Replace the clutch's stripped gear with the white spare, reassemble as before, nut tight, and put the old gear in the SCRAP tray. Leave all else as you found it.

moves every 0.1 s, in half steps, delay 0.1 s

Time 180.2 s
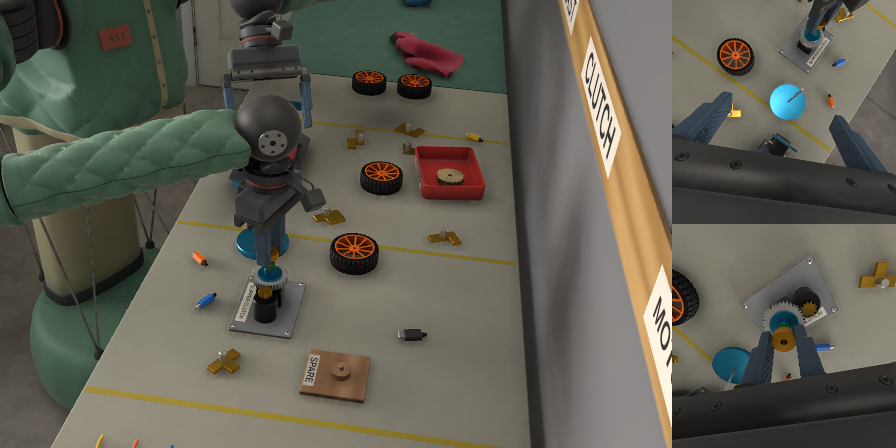C535 R485682478500600500446500416024e362650465 L483655528515583447404500473110e553612656

R500498502500596500500
R500498502500590500500
R500498502500570500500
R500498502500546500500
R500498502500536500500
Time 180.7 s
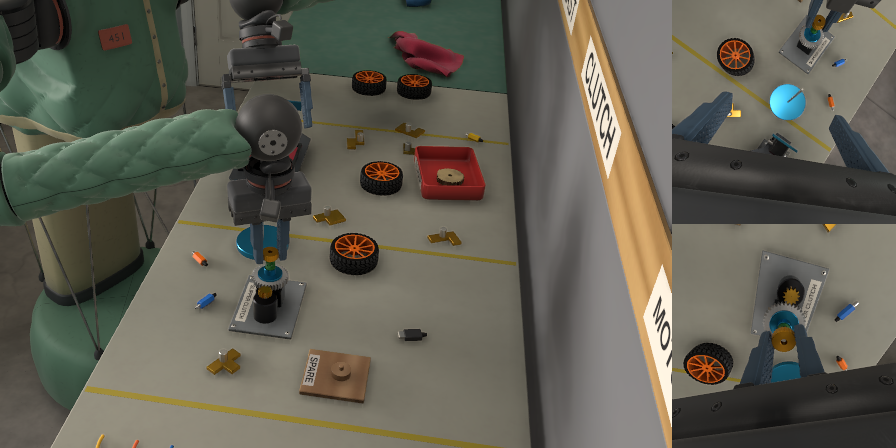C535 R485682478500600500403500476024e362650465 L483655528515583447404500473110e553612656

R500498502500532500500
R500498502500532500500
R500498502500532500500
R500498502500532500500
R500498502500532500500
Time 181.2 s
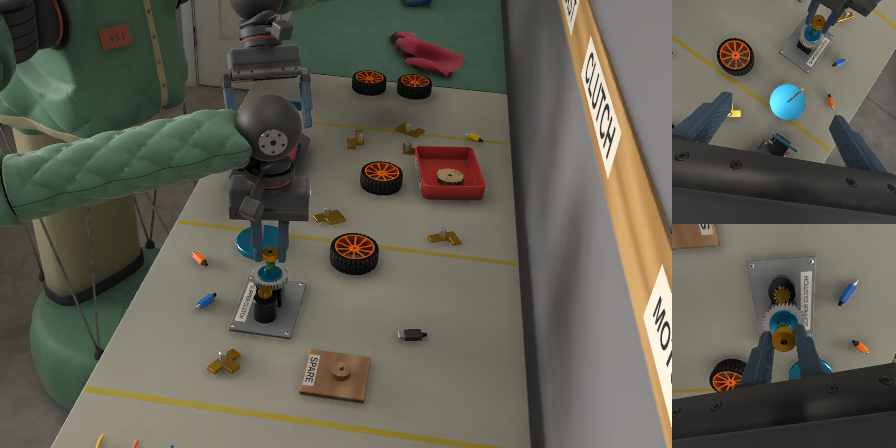C535 R485682478500600500400500504024e362650465 L483655528515583447404500473110e553612656

R500498502500532500500
R500498502500532500500
R498496502500490500500
hold
hold
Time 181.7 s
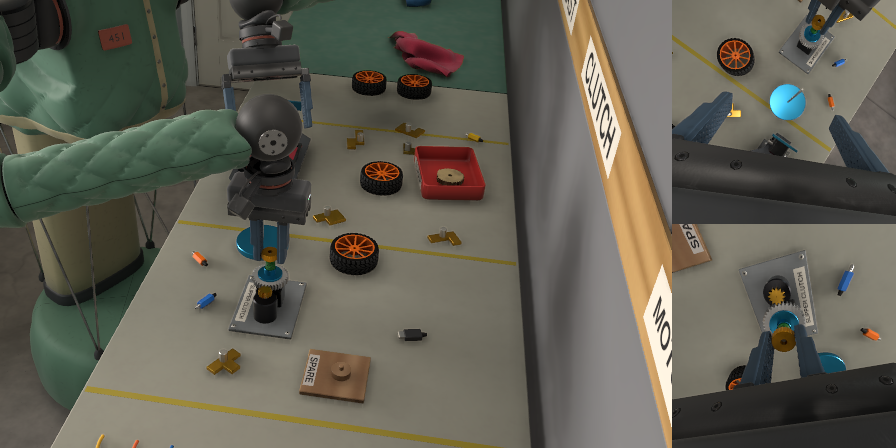C535 R485682478500600500401500512024e362650465 L483655528515583447404500473110e553612656

hold
hold
R500496502500508500490
R500496502500516500500
R500496502500528500500
R500496502500538500500
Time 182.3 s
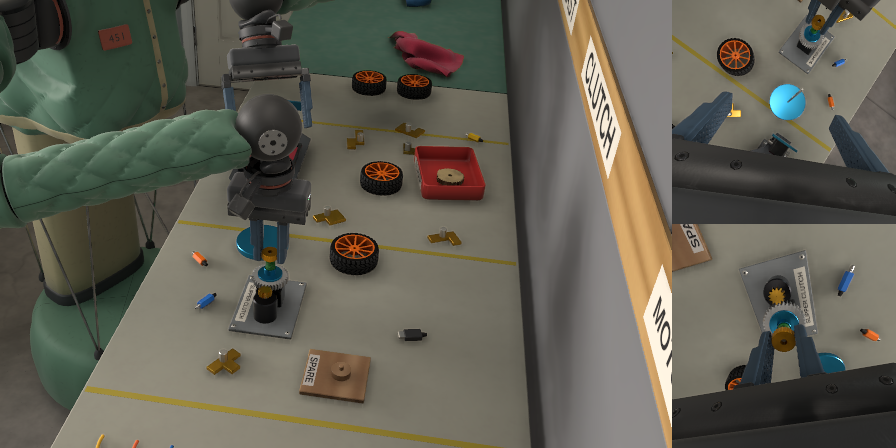C535 R485682478500600500402500522024e362650465 L483655528515583447404500473110e553612656

R498496502500544500500
R498496502500546500500
R498496502500548500500
R498496502500548500500
R498496502500546500500
